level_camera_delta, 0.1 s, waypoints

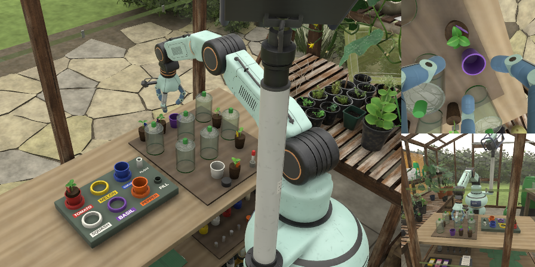R -120 929 1424, -5 98 17, 24 -16 96, 61, tips 0 -39 146, 34 19 147, -33 19 147. Base. Camera 1076, 1 60 80, 100 -1 0

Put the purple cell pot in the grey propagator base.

R517538533502493501499t500500501i500500501m500500500 B500500500
